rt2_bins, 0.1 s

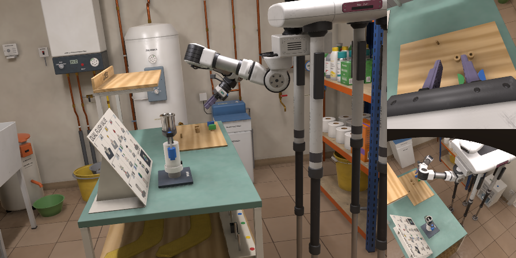R 554 -333 151, 75 9 -66, 11 -99 -1, 39. Base. Camera 483 1548 572, 8 -96 -28, -99 -5 -10

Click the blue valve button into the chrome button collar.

0 124 112 118 128 122 128 164 128 128 128
